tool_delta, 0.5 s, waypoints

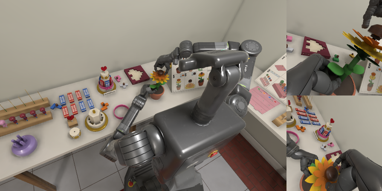R 168 645 750, 0 100 0, -90 0 44, 30, tips 15 15 125, 15 77 125, 7 43 74, -10 40 66, -21 39 59. L 148 807 740, 79 43 43, 46 3 -89, 0, tips 19 -36 123, 18 -59 124, 7 -43 69, -10 -41 61, -21 -40 55. Base. Camera 886, 7 76 64, 100 -8 0

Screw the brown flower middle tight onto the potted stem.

R499498500500500511490t500506500i500493500m500500499r500500500l500500500 L482504509498496496507t496505501i497496501m500500503r500500503l500500502 B501500500
